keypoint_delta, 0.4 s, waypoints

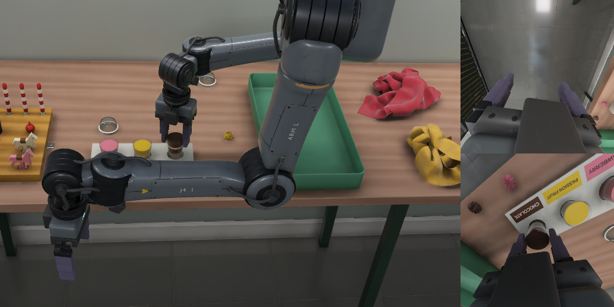R -68 1050 1290, 0 100 0, -97 0 25, 48. L -234 972 824, 0 100 0, 8 0 100, 94. Base. Camera 1132, 5 64 76, 100 -7 0

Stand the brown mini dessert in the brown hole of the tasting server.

R500525501514501495485501503 L500500500 B500500500
